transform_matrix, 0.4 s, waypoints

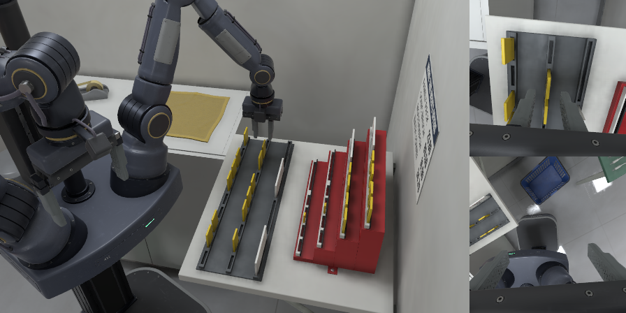R 377 -147 476, 0 0 -100, 0 -100 0, 110. L 220 498 99, 0 0 -100, 91 42 0, 34. Base. Camera 886 -371 978, -50 56 -66, 77 63 -6
right matrix: 1.000 0.000 -0.003 0.377 0.000 -1.000 -0.001 -0.147 -0.003 0.001 -1.000 0.476; gripper: 0.110
left matrix: -0.425 0.905 0.003 0.220 0.905 0.425 -0.001 0.498 -0.002 0.002 -1.000 0.099; gripper: 0.034
base: 0.000 0.000 0.000

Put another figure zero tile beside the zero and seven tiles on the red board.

right matrix: 1.000 0.000 -0.002 0.377 0.000 -1.000 0.000 -0.147 -0.002 0.000 -1.000 0.476
left matrix: -0.425 0.905 0.001 0.220 0.905 0.425 -0.001 0.498 -0.001 0.000 -1.000 0.051
